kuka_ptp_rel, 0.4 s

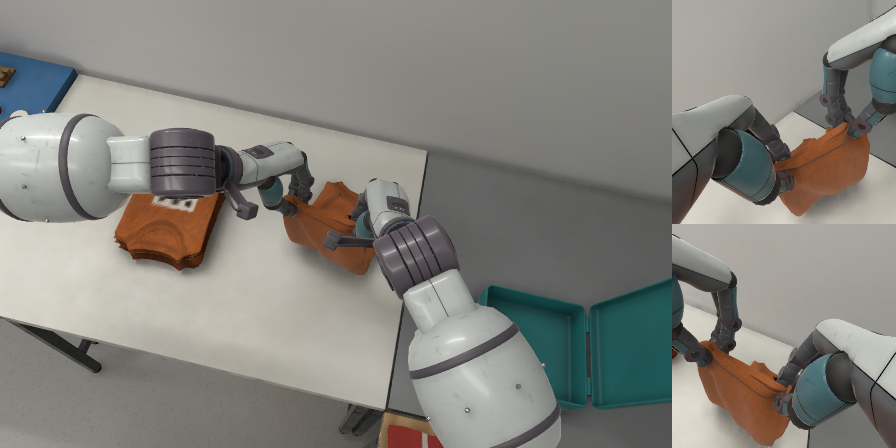R joints -25 101 78 114 84 -63 47, 718 -394 236, 8 24 -97, 99 -8 7, 0, tips 22 52 151, 30 71 154, 6 67 153. L joints 136 12 -83 94 71 -65 64, 744 -275 239, -4 -26 -97, -89 45 -8, 0, tips 22 -50 152, 30 -70 154, 6 -70 154. Torso joints 275. Base. Camera 311 -360 986, 48 1 -88, 15 -99 7

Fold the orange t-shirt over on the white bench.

R: PTP_REL {A1 -1.19, A2 -5.72, A3 -1.32, A4 9.88, A5 -8.46, A6 2.03, A7 7.44}
R: SET_thumb({thumb_x 0.1, thumb_y -1.2, thumb_z 0.1})
R: SET_index({index_x -0.7, index_y 0.9, index_z 0.2})
R: SET_middle({middle_x -0.3, middle_y -0.9, middle_z -1.2})
L: PTP_REL {A1 -2.08, A2 2.95, A3 -1.63, A4 8.47, A5 -5.94, A6 0.99, A7 6.08}
L: GRIP(0.6)
